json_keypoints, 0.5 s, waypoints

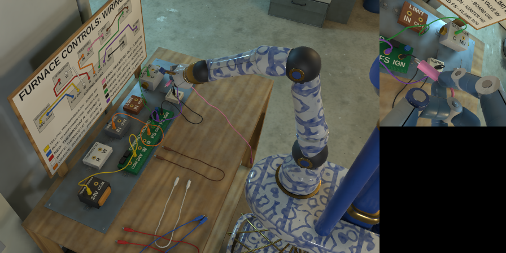R 611 -119 1094, 63 -36 -69, -19 -93 31, 12, tips 0 28 101, 6 -1 142, -6 -2 142. Base. Camera 127 798 2071, 26 -58 -77, -91 -42 1
{"arm": {"points": [534.8, -76.5, 1176.4, 613.6, -104.5, 1088.9, 607.6, -133.9, 1098.6], "thumb": [0.0, 28.3, 101.4], "index": [6.2, -0.7, 141.7], "middle": [-6.5, -1.8, 141.7]}, "base": [0.0, 0.0, 0.000]}

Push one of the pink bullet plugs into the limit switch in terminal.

{"arm": {"points": [626.6, -84.1, 1120.6, 709.0, -97.3, 1032.8, 723.1, -116.7, 1055.0], "thumb": [0.0, 28.2, 101.5], "index": [-6.9, -2.9, 134.3], "middle": [6.9, -2.7, 134.1]}}
